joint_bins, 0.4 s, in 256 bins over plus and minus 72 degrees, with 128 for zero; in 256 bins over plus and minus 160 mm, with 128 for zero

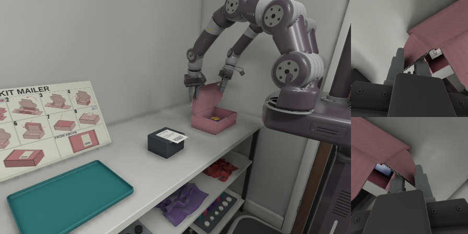R joints 21 25 32 81 22 41 -73, 490 -295 183, 14 22 -97, 59 -80 -9, 22. L joints -18 27 34 74 18 37 -39, 511 2 182, 11 -23 -97, -69 -72 9, 21. Torso joints 730. Base. Camera -2 849 423, 56 -76 -34, -80 -60 4

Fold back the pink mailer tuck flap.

127 119 132 141 137 118 159 45 124 120 131 140 131 115 168 42 128 128 128 128
